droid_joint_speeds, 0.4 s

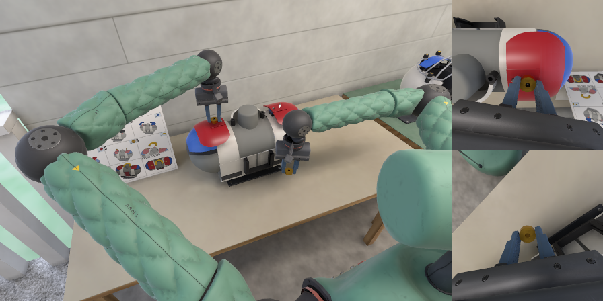R joints 94 40 -87 130 96 -92 -63, 549 -64 154, -1 0 -100, 45 89 0, 29. L joints 119 38 -107 100 112 -88 45, 774 144 298, 0 1 -100, 22 97 1, 27. Torso joints 477. Base. Camera 26 316 827, 71 -20 -67, -32 -95 -6

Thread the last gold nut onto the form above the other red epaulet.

[0.12, 0.01, 0.16, -0.25, 0.17, -0.18, -1.01, 0.83, -0.15, 0.03, 0.21, 0.00, -0.10, -0.12, -2.00, 0.83, 0.000, 0.000, 0.000, 0.000]
